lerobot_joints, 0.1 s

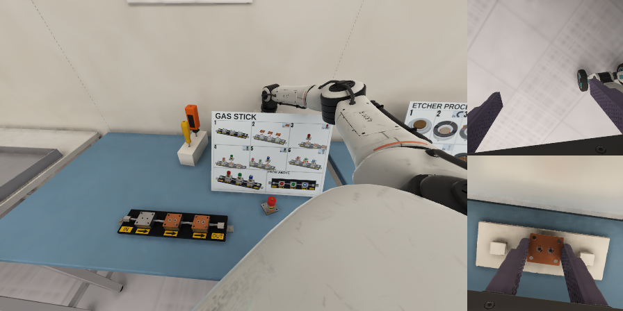R joints 93 57 -116 44 -76 68 -149, 534 -616 890, 9 -10 -99, -72 -69 0, 47. L joints 11 129 -2 91 129 -98 0, 329 501 1210, 0 0 -100, 0 -100 0, 128. Torso joints 394. Base. Head -41 41. Camera 133 -56 1371, 56 -50 -66, -66 -75 0
{"right_j1.pos": 92.6, "right_j2.pos": 56.9, "right_j3.pos": -115.8, "right_j4.pos": 43.7, "right_j5.pos": -75.9, "right_j6.pos": 68.2, "right_j7.pos": -148.5, "right_grip.pos": 37, "left_j1.pos": 10.6, "left_j2.pos": 128.7, "left_j3.pos": -1.9, "left_j4.pos": 91.1, "left_j5.pos": 128.7, "left_j6.pos": -98.4, "left_j7.pos": -0.4, "left_grip.pos": 100, "t1.pos": 393.8, "forward.pos": 0.0, "left.pos": 0.0, "turn_left.pos": 0.0, "pan.pos": -41.3, "tilt.pos": 41.3}

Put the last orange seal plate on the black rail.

{"right_j1.pos": 95.2, "right_j2.pos": 57.3, "right_j3.pos": -115.7, "right_j4.pos": 44.9, "right_j5.pos": -77.1, "right_j6.pos": 70.5, "right_j7.pos": -147.7, "right_grip.pos": 33, "left_j1.pos": 10.7, "left_j2.pos": 128.7, "left_j3.pos": -2.0, "left_j4.pos": 91.1, "left_j5.pos": 128.7, "left_j6.pos": -98.4, "left_j7.pos": -0.4, "left_grip.pos": 100, "t1.pos": 393.8, "forward.pos": -0.3, "left.pos": 0.0, "turn_left.pos": 0.0, "pan.pos": -41.2, "tilt.pos": 41.3}
